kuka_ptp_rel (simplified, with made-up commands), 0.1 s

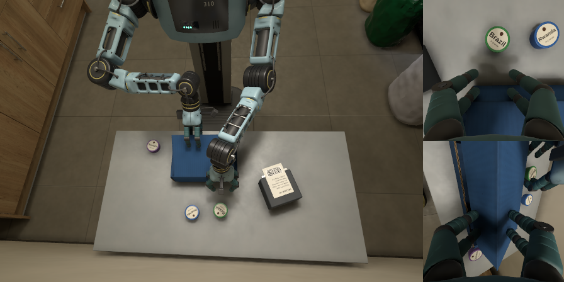R joints 70 24 -82 111 42 -92 81, 488 -24 134, 51 0 -86, 86 2 51, 47, tips 19 -32 131, 19 31 131, -19 31 131, -19 -31 131. L joints 56 -2 -33 50 19 -87 117, 646 84 74, 26 0 -97, 1 -100 0, 49, tips 19 33 131, 19 -33 131, -19 -33 131, -19 33 131. Torso joints 702. Base. Camera 823 116 966, -36 -8 -93, -4 100 -7

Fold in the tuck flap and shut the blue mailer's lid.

R: PTP_REL {A1 -0.26, A2 -0.09, A3 0.25, A4 -0.29, A5 0.95, A6 -0.14, A7 -0.33}
R: GRIP(45.8)
R: SET_thumb({thumb_x -0.4, thumb_y 1.3, thumb_z -0.1})
L: PTP_REL {A1 0.02, A2 -0.01, A3 0.00, A4 -0.05, A5 0.00, A6 0.02, A7 -0.01}
L: GRIP(49.4)
